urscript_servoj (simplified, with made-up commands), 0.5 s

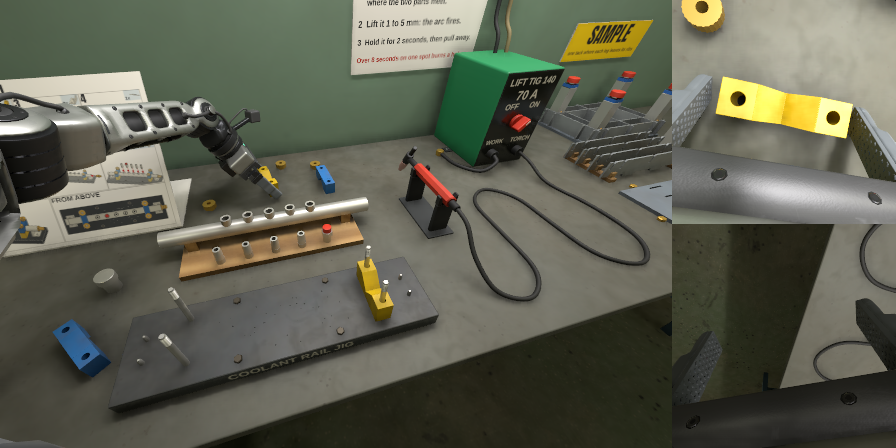R joints 127 73 -102 116 -75 105 -102, 361 -330 217, 8 -5 -100, 56 83 0, 110. L joints 89 42 -110 48 -51 54 -54, 637 328 19, 36 -38 -85, -73 -69 0, 110. Torso joints 323. Base. Head 14 42. Camera 121 21 402, 71 18 -68, 25 -97 0
right: servoj([2.2189, 1.2698, -1.7812, 2.0265, -1.3117, 1.8332, -1.7831])
right: rq_move(0)
left: servoj([1.5601, 0.7363, -1.9134, 0.8392, -0.8833, 0.9353, -0.9467])
left: rq_move(0)
set_torso([0.323])
set_base([0.000, 0.000, 0.0000])
set_head([0.2495, 0.7417])

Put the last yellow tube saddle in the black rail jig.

left: servoj([1.5731, 0.7409, -1.9153, 0.8485, -0.8883, 0.9416, -0.9373])
left: rq_move(75)
set_base([0.000, 0.000, 0.0002])
